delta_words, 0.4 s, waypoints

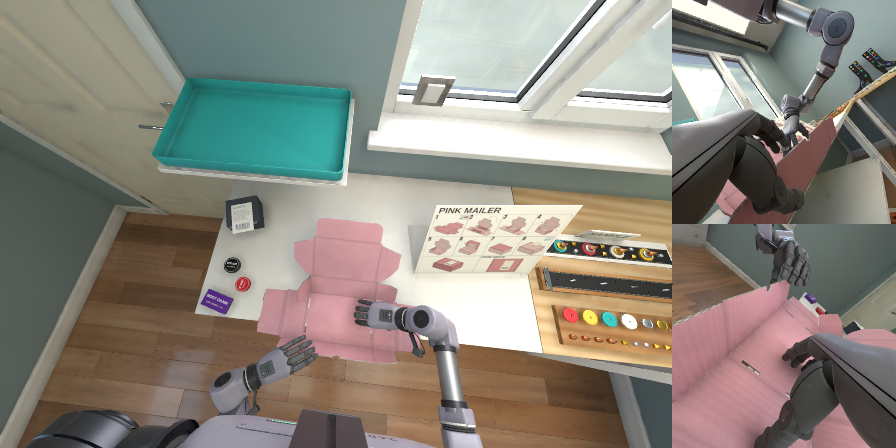R 130 849 -19, -3 100 3, -99 -3 10, 96, tips 15 -12 122, 26 105 124, 5 105 125, -16 106 122, -40 102 103. L -91 802 -118, 68 67 30, -61 74 -27, 59, tips 14 -10 124, 24 -84 125, 5 -84 125, -14 -85 122, -36 -85 109. Base. Head 7 69. Camera 1644, 0 93 36, 100 0 0

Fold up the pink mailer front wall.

R right 2 down 10 near 4 tipnear 1 tipright 1 close 9t504504501i500500500m500493502r500500500l500501500 L left 12 down 4 away 1 tipaway 0 close 1t501500500i500500500m500500500r500500500l500500500 B500500500
